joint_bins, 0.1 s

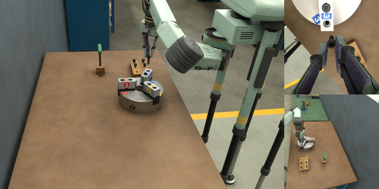R joints -51 108 57 131 54 100 -147, 497 -107 1010, 0 -1 -100, 85 -52 1, 14. Torso joints 618. Base. Camera 745 1013 1544, -16 -82 -55, -99 16 5

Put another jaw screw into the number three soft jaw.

125 126 130 130 130 128 130 21 128 128 128 128
